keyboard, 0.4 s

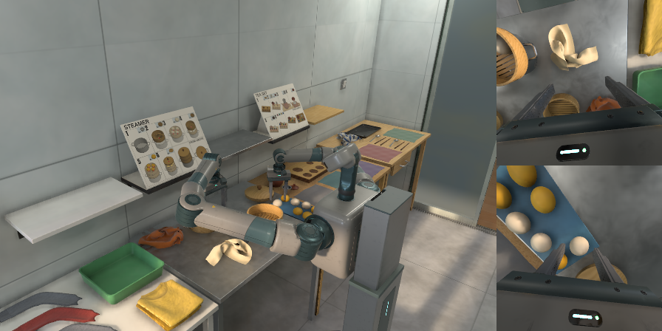R 185 1068 1975, 0 100 0, -100 0 -9, 70. L -150 920 1545, 0 100 0, -67 0 -74, 128. Base. Camera 1126, 1 40 92, 100 -1 0

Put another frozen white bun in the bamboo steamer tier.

R> a1 f28
